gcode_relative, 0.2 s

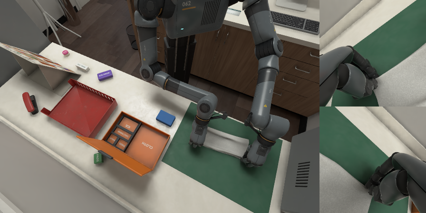R 595 -108 22, 1 1 -100, 84 -54 0, 0, tips 16 48 120, 24 54 125, 6 57 126, -13 51 121. L 719 84 20, 0 -1 -100, -83 56 -1, 0, tips 17 -47 120, 25 -59 126, 6 -55 125, -13 -51 121. Base. Camera 747 -298 800, -45 5 -89, 22 97 -5

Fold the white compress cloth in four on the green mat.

T1 G91 G1 X3.8 Y-3.1 Z0.0 A0.0 B0.0 C0.0 S11.2
T1 M100 (thumb) -0.4 -14.7 3.8
T1 M100 (index) 1.6 9.7 2.1
T1 M100 (middle) 0.0 5.2 1.2
T1 M100 (ring) -0.6 2.8 -0.1
T2 G91 G1 X4.5 Y-2.6 Z-0.1 A0.0 B0.0 C0.0 S11.6
T2 M100 (thumb) -0.9 14.2 3.5
T2 M100 (index) 0.5 -9.5 2.1
T2 M100 (middle) 0.0 -6.0 1.4
T2 M100 (ring) -0.7 -3.2 -0.1
